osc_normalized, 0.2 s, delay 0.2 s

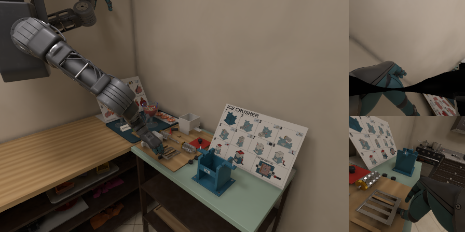R 448 -343 920, 31 3 -95, 9 -100 0, 11, tips 15 28 124, 16 65 125, 6 43 74, -10 40 66. L 532 393 1635, 0 0 -100, -100 0 0, 96, tips 15 12 123, 21 -106 124, 4 -106 125, -13 -107 122. Base. Camera -60 -1094 1551, 57 70 -42, 78 -63 0

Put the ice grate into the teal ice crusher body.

[0.005, -0.003, -0.025, 0.000, 0.000, 0.000, 0.68, 0.000, 0.000, 0.000, 0.000, 0.000, 0.000, 0.000, 0.000, 0.000, 0.000, 0.000, 0.000, 0.000, 0.000, 0.000, 0.000, 0.000, 0.000, -1.00, 0.000, 0.000, 0.000, 0.000, 0.000, 0.000, 0.000, 0.000, 0.000, 0.000, 0.000, 0.000, 0.000, 0.000, 0.000]
